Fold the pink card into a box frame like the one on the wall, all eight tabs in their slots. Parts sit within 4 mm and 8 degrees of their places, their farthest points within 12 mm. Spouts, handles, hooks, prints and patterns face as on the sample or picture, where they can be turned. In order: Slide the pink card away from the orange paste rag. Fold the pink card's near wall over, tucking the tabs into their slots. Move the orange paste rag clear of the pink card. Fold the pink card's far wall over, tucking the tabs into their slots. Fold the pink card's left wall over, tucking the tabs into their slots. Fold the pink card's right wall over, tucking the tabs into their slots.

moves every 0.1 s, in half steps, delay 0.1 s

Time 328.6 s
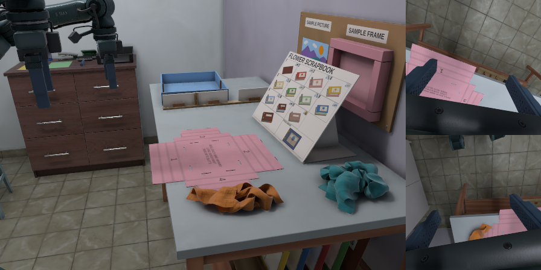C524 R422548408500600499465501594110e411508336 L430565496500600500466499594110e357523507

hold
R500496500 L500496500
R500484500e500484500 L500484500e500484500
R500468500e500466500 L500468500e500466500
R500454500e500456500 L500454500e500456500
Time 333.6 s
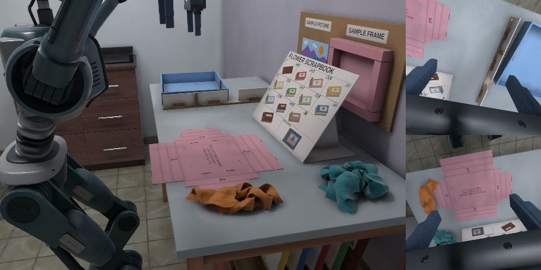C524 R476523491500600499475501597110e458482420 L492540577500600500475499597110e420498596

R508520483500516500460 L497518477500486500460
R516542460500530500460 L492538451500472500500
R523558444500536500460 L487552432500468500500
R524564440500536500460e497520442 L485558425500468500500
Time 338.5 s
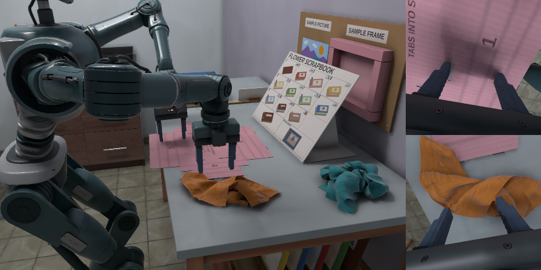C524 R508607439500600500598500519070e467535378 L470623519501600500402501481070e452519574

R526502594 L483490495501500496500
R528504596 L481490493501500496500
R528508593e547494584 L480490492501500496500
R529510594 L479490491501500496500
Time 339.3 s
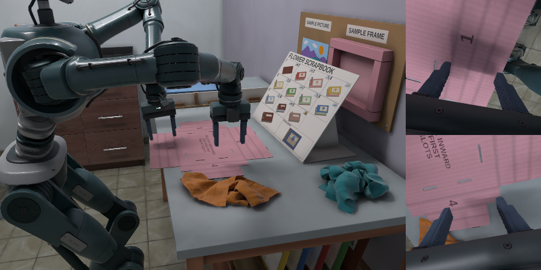C524 R520609480500600500598500519070e488534415 L462620515507600501402507481070e451513570

R528514593 L483504492500500497500
R526520591 L484506493498500496500
R525530581 L484506496500500494500
R524540570 L486506495e504496482
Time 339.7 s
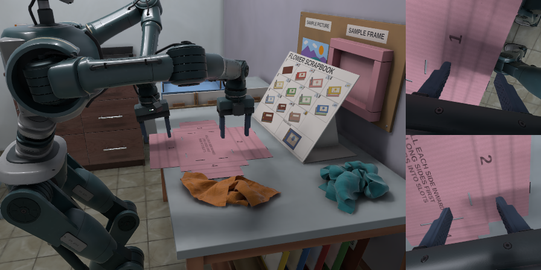C524 R525612500500600500598500519070e491539437 L458620514510599502402510481070e452513567

R515546542 L493516496
R506550514 L499526499
R503544500 L500528500
R503532497 L500524500
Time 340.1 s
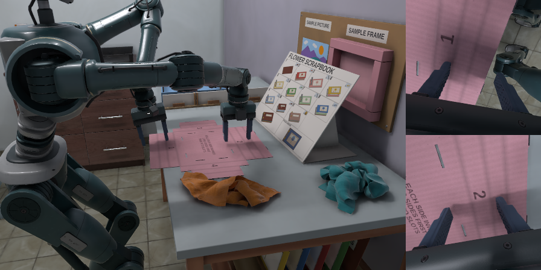C524 R528622511500600500598500519070e490547450 L456624513512599502403512481070e454514564

R501518499 L500514500
hold
hold
R500522500 L510500501500504500500
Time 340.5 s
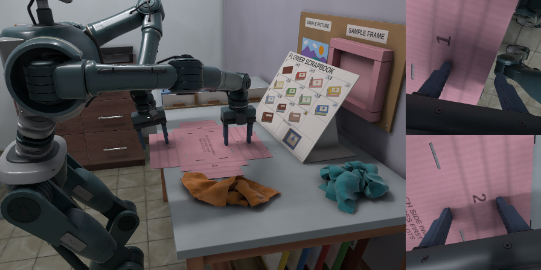C524 R528625511500600500598500519070e489549451 L455626513513599502403513481070e455517563

R499528499 L520496502499508501500
L524496504
L517494505500502503500
L511484503502500504500
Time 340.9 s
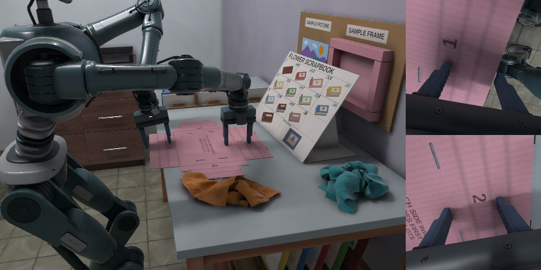C524 R528625511500600500598500519070e489549451 L458626514513599501402513484070e454516564

L510468501500500506500
L514452502499500501500e478462515
L518442504500500497500
L524444504501500493500
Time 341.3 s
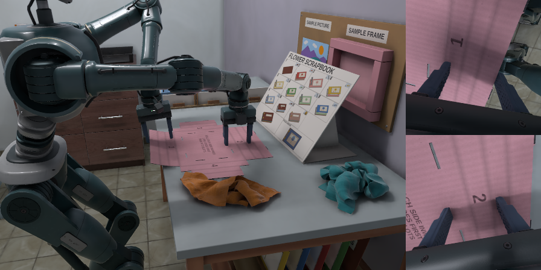C524 R528625511500600500598500519070e489549451 L459621514509600502402509484070e452511567

L531448505503500489500
L538456506502500483500
L540466508501500482500
L528482505501500487500
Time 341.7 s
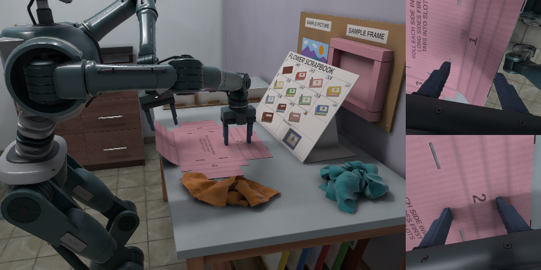C524 R528625511500600500598500519070e489549451 L465609515516599503403516485070e447504569

L514496502
hold
L507502501
R499530499 L507502501500500500460
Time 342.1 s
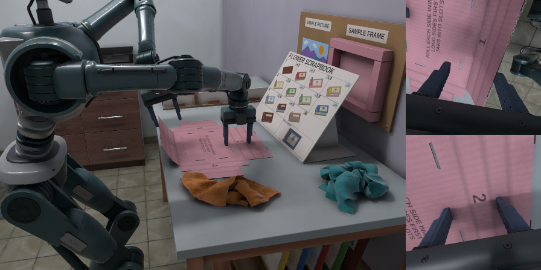C524 R528625511500600500598500519070e489549451 L468606515523597504404523485070e445502569

R499532499 L506504500500500500460
R499534499 L504508501500498497460
L500514500500498497460
L493520499500500503461
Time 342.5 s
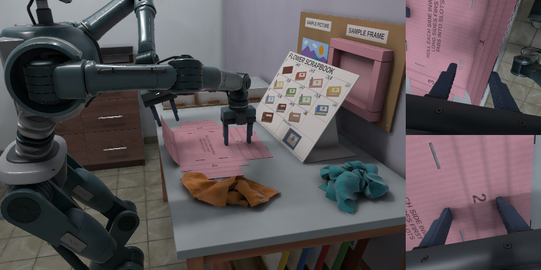C524 R528625511500600500598500519070e489549451 L468606515524597504404524484047e445502569

L493520499499500507500
L493516499499500510500
L492510500499500513500
L493506502498500514484e500506508
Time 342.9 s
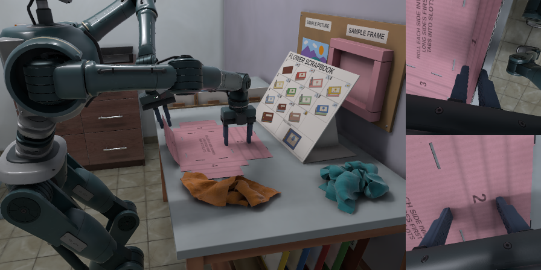C524 R528625511500600500598500519070e489549451 L466609515520598503403520485016e447505568

L499502501499500510500
L501502501
L500502500500500503500
L501504501500500506500
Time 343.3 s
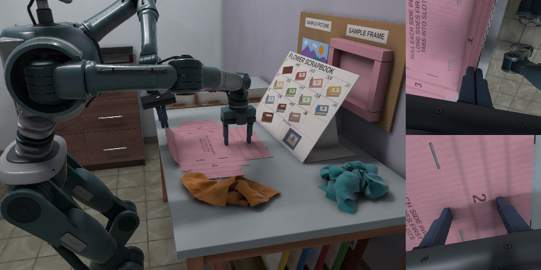C524 R528625511500600500598500519070e489549451 L465610515514599502402514485001e447505569

L503510503498500523500
L507516504494498541500
L511524505493498554500
L519532507492500561500
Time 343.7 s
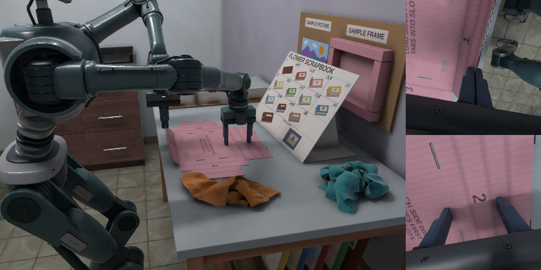C524 R528625511500600500598500519070e489549451 L465610514494600499401493484001e449510573

L524538509492500564500
L524536509490498562500
L510522507491498553500
R500536497 L496512504492500537500
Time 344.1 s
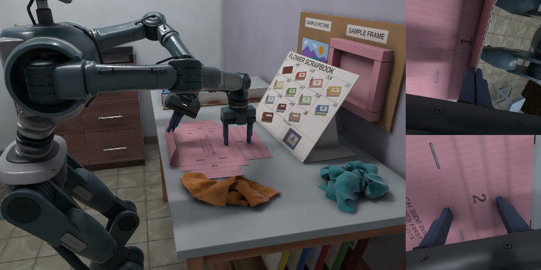C524 R528625511500600500598500519070e489549451 L469615515449586492415449486001e456531574

L476512502496500521500
L460518498498498514500
L459528500498498520500
L469532501496500524500
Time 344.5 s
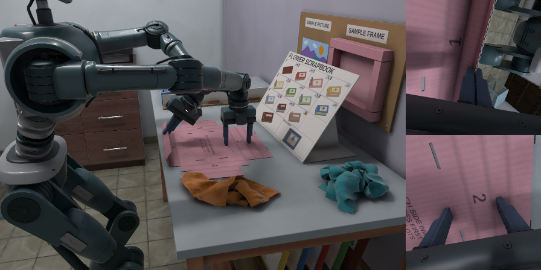C524 R528625511500600500598500519070e489549451 L463617514437577490424436488001e457539572

L480526503496500521500
L490512504498500514500
L506482506500500503500
L520454508501500493500e496458507
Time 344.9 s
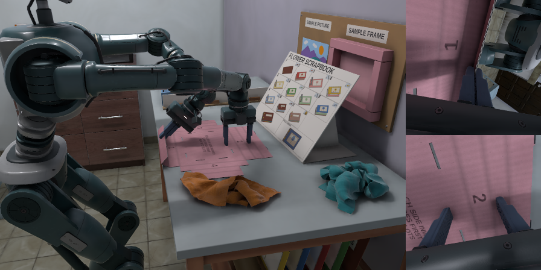C524 R528625511500600500598500518070e489549451 L461620514429569489432428489001e458545571

L538448512502500486500
L550458512502498486500
L547472512501498487500
R500536497 L536486509501498490500
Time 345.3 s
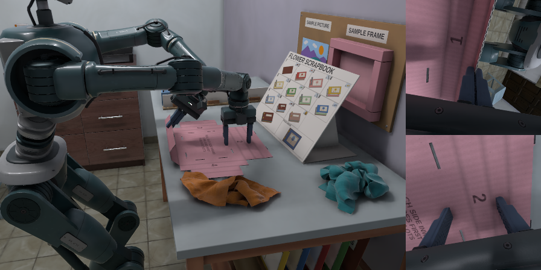C524 R528625511499600500598501518070e489549451 L469610515437577490424436488001e457537571

L510500504501498493500
L486508500500498494500
L474516498501498496500
L474518498500498497540
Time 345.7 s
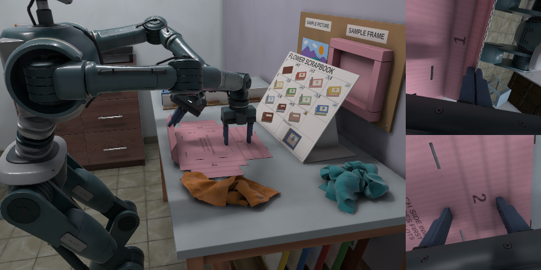C524 R528625511499600500598501518070e489549451 L468610515441580491421440488001e457535572

L484512499499498499540
L497506500500500500537
hold
hold
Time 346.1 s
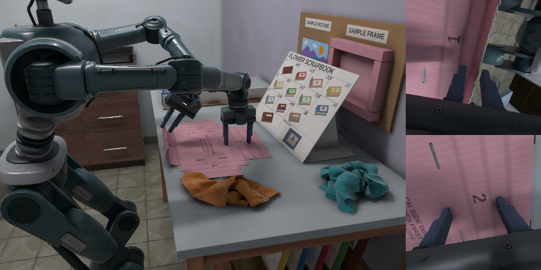C524 R528625511500600500598500518070e489549451 L465612515442581491420442487027e456535574

hold
hold
hold
L503506500501500496528
L503522500505500469500e492464506
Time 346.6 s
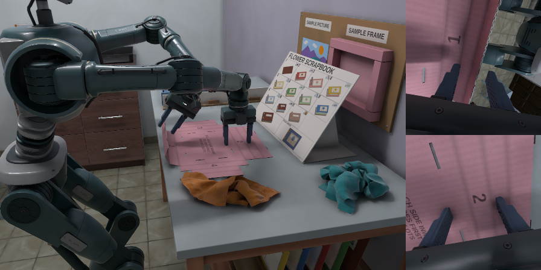C524 R528625511500600500598500518070e489549451 L465612515442581491420441487042e456535574

L507538501510500440500
L511542503511500433500
L517538502508498442500
L521530501507500449500
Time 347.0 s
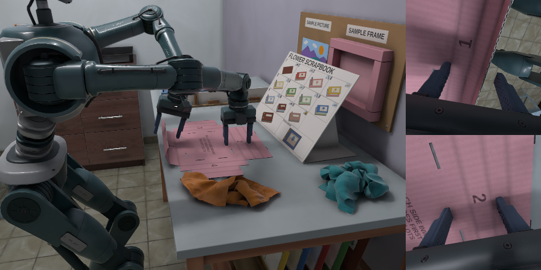C524 R528625511500600500598500518070e489549451 L466619515474597497405474485070e454524574

L526522502507500449500e499468472
L528508502506500453500e500484483
L531494505505500457500e498496496
L537484505505500463500e499494499
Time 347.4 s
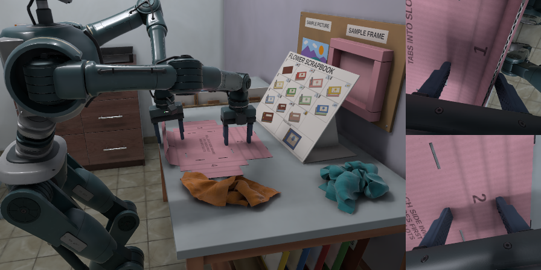C524 R528625511500600500598500518070e489549451 L470623516511599502402512484070e453517569

L538478503504498470500
L537476505502498483500
L541478506
R497536497500498500500 L543488507
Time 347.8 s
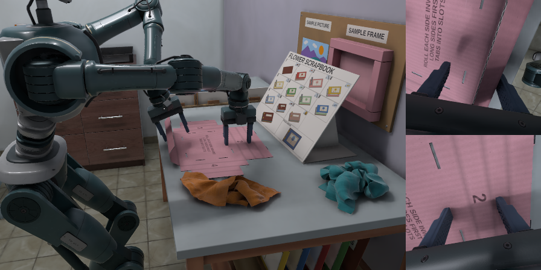C524 R529625511500600500598500518070e489549451 L474619516531595505406531485071e452515569

L537496508501498496494
L526502505501500493500
L518506504503500491500
hold
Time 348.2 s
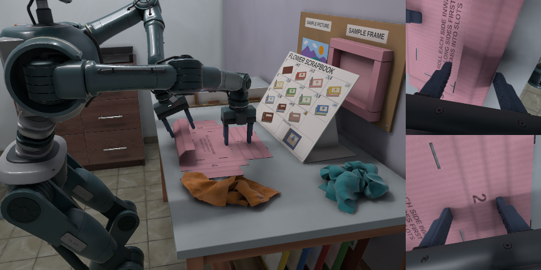C524 R529625511500600500598500518070e489549451 L480616517534594505407534485065e452514570

L509506503500498497500
hold
hold
hold
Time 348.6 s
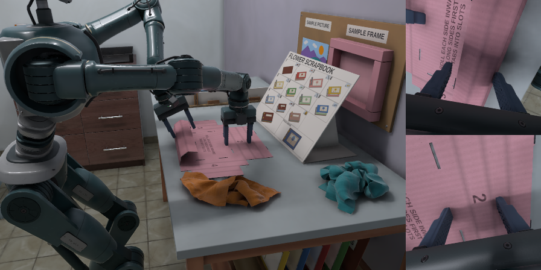C524 R529625511500600500598500518070e489549451 L481616517536593505408536485065e452514569

hold
L509506503500500500483
hold
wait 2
L504504504501498501500
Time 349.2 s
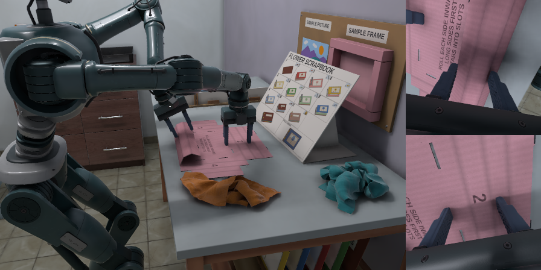C524 R529625511500600500598500518070e489549451 L481617517536593505408536485049e452514569

L496508504500498506500
L486514503499500507500
L480520500500500503500
L482522499502500504500e507508490
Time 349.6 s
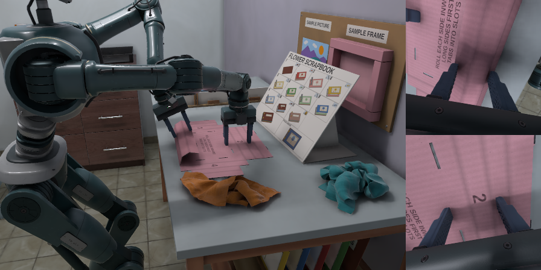C524 R529625511500600500598500518070e489549451 L479617517533594505407534485048e452515570

L483522498499500513500e504506493
L489518500498500514500
L496510502499500510500
hold
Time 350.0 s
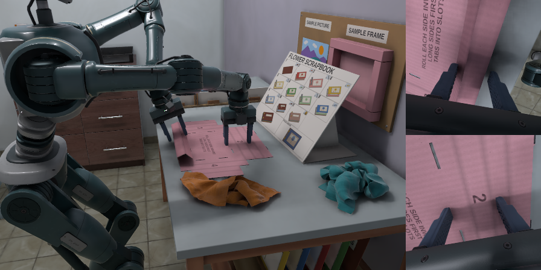C524 R529625511500600500598500518070e489549451 L475621517528596504405528485049e453516569

hold
L503504500499500501478
hold
hold
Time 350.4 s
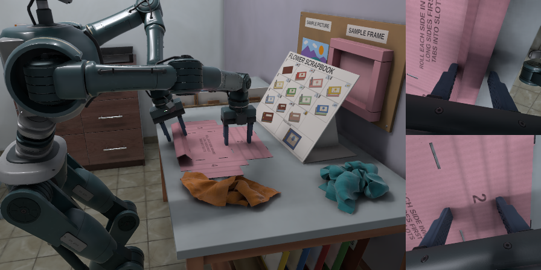C524 R529625511500600500598500518070e489549451 L475621517527596504405527485045e453516569

hold
hold
hold
L506504503500500508500
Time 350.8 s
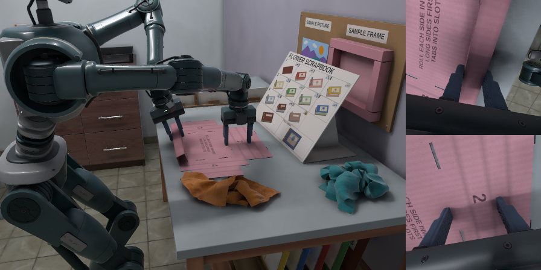C524 R529625511500600500598500518070e489549451 L475621517526596504405527485029e453516569

L509506503498500520500
L513510504495500528500
L514516505495500531500
L513524504496498530500
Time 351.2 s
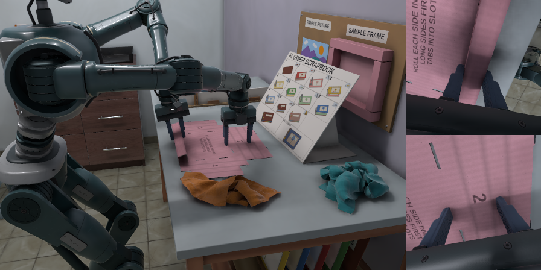C524 R529625511500600500598500518070e489549451 L475621517514599502402514485029e453518571

L510532504496498524500
L506536503499498510507
L500534503503498491500
L497528503504498487500e505506489
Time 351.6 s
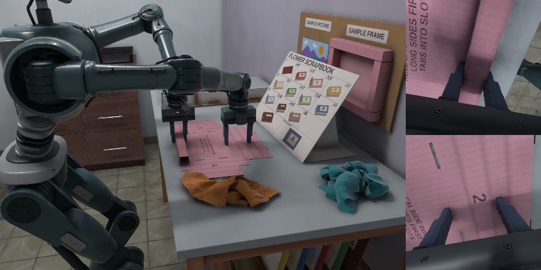C524 R529625511500600500598500518070e489549451 L476624517498600499401498485030e454525573

hold
hold
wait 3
R499508499
R500482497500498500480
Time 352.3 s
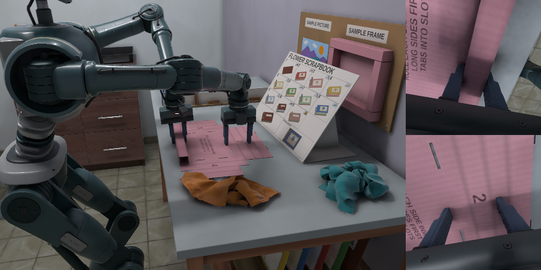C524 R529625511500600500598500518070e489549451 L476625517504600501401504484030e454524573

R491460483
R484448465e509452445
R475452445e507448426
R469458431
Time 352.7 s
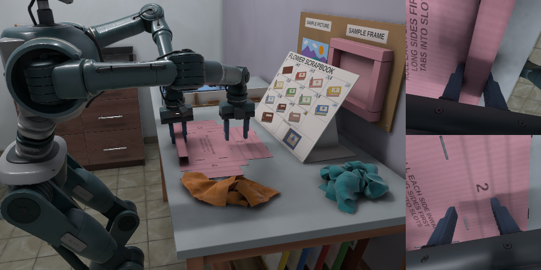C524 R526617507500600500598500519050e491543444 L476625517504600501401504484030e454524573

R463470423499502501500
R460480418
R460488415
R458494413
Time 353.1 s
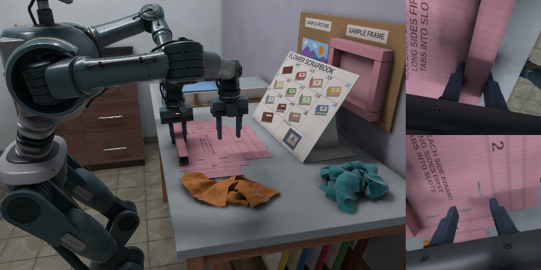C524 R519610491501600500598499518050e490535425 L476625517504600501401504484030e454524573

R460498415
R458500413
R458500416499502501500 L497520503
R458502416e457492418
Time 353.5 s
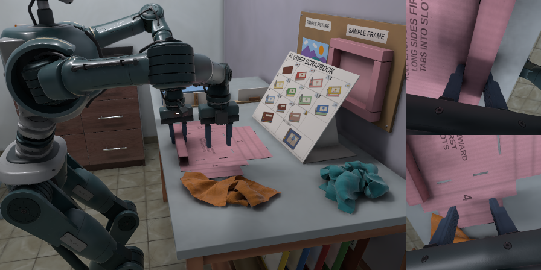C524 R509609472501600500598499518050e485533405 L476625517504600500401504484029e454524573

R461502416
R460502418
R461504422
R467508433
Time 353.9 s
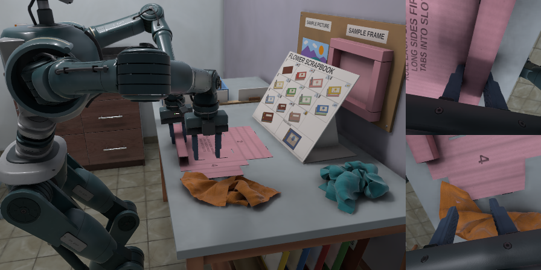C524 R500609454501600500599499517050e474533387 L476625517504600500401504484029e454524573

R478516451500502500500
R488522469
R494516486
R498506496
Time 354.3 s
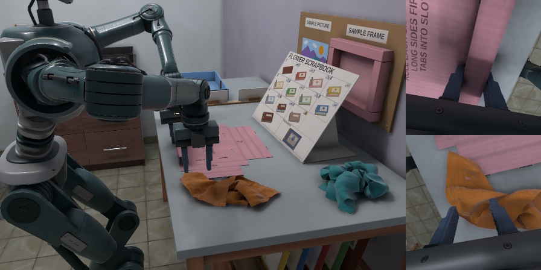C524 R495612442501600501599499516050e465536376 L476625517504600500401504484029e454524573

hold
hold
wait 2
R504502501
hold
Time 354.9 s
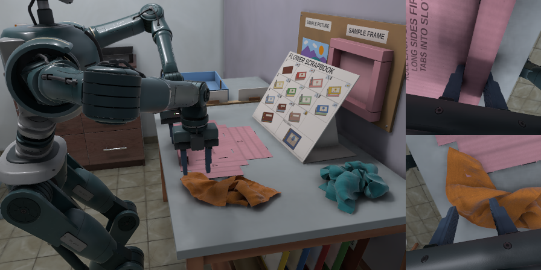C524 R494612442501600500599499516050e465537376 L476625517504600500401504484029e454524573

hold
hold
R496522510
R492542517
R493550516
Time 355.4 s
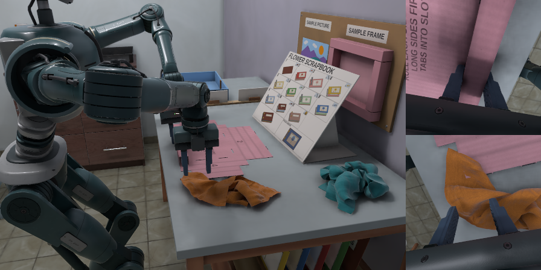C524 R494614443501600500599499516050e466537377 L476625517504600500401504484029e454524573

R497546509499500501500
R500536503e513506512
R501524501e507502507
R501512501e504500504
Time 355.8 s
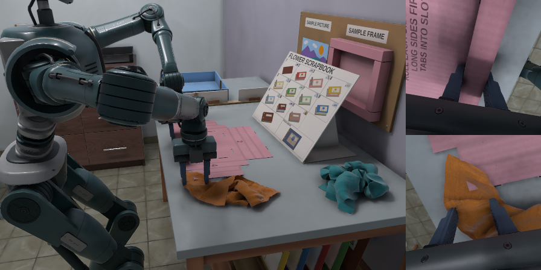C524 R493623445500600499599500517050e470539380 L476625517504600500401504484029e454524573

hold
R500506500501500501500
hold
hold
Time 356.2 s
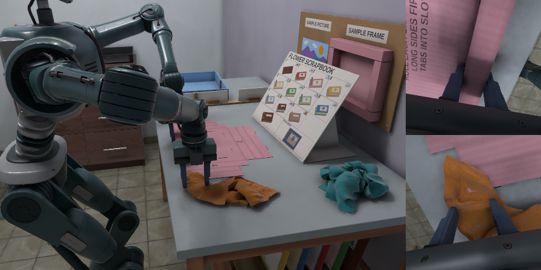C524 R493624445501600500599499516049e470539381 L476625517504600500401504484029e454524573

hold
R500506500500500503490
hold
hold
hold
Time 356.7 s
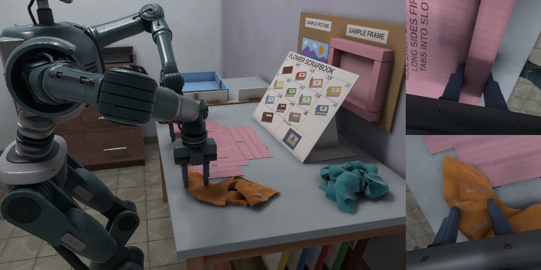C524 R494624445501600500599499516040e470539380 L476625517504600500401504484029e454524573

R499506499499500501490
hold
R497508500
hold
